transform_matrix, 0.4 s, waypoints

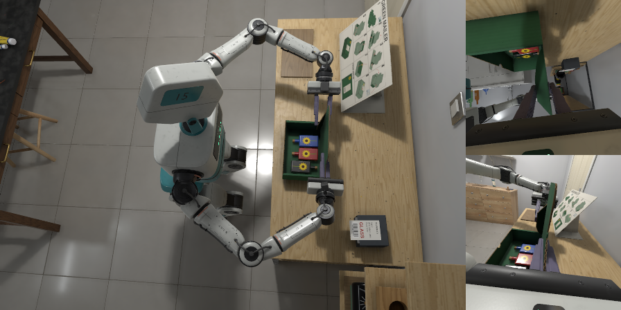R 552 -30 164, 1 94 -34, 100 -1 -1, 2. L 543 115 170, 0 -95 -31, 100 1 -1, 36. Base. Camera 391 -502 1606, -13 30 -94, 99 8 -11
right matrix: 0.011 1.000 0.012 0.552 0.337 -0.015 0.941 -0.030 0.941 -0.007 -0.337 0.164; gripper: 0.002
left matrix: -0.013 1.000 0.002 0.543 0.314 0.006 -0.949 0.115 -0.949 -0.012 -0.314 0.170; gripper: 0.036
base: 0.000 0.000 0.000

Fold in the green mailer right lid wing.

right matrix: 0.009 1.000 0.010 0.551 0.337 -0.012 0.942 -0.028 0.942 -0.005 -0.337 0.164; gripper: 0.000
left matrix: -0.014 1.000 0.000 0.549 0.312 0.004 -0.950 0.104 -0.950 -0.013 -0.312 0.170; gripper: 0.020
